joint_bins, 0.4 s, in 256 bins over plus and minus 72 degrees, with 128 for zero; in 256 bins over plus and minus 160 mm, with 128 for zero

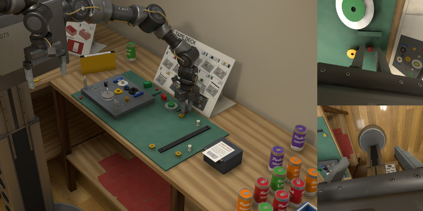R joints 129 6 -86 128 -69 35 -141, 315 -30 534, 0 0 -100, 0 -100 0, 110. L joints 17 71 -59 61 -46 2 59, 276 694 31, 0 0 -100, 26 97 0, 26. Torso joints 928. Base. Camera 1506 -687 1335, -59 57 -57, 70 72 0

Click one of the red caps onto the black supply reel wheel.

128 128 128 128 128 128 128 255 128 126 128 125 128 128 127 60 128 128 128 128
